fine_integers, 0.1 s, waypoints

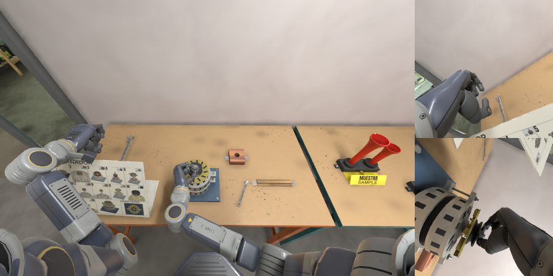R 474 62 177, 73 -61 -30, 64 77 1, 7, tips 15 30 124, 16 58 125, 7 45 62, -10 43 55, -22 41 51. L 494 392 331, 41 0 -91, -91 0 -41, 9, tips 17 -30 106, 18 -64 108, 7 -44 74, -10 -40 66, -21 -39 60. Base. Head 0 50. Camera 111 3 810, 64 0 -77, 0 -100 0
47353,6202,17691,6526,17816,-4698,725,1454,2961,12449,1596,5829,12479,692,4544,6220,-974,4291,5542,-2199,4149,5089,49363,39176,33072,-19894,19957,-4245,930,1747,-2975,10635,1793,-6421,10819,654,-4389,7420,-967,-4023,6633,-2117,-3941,5956,0,0,0,14,8715

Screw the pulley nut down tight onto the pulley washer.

47274,6066,17629,6551,17796,-4798,0,2248,7185,10141,2387,2188,10321,690,4544,6233,-989,4305,5612,-2164,4144,5114,49281,39081,33163,-19886,19957,-4234,869,1745,-2958,10636,1792,-6427,10815,653,-4390,7431,-1044,-4031,6624,-2081,-3992,5957,-39,8,3,9,8710
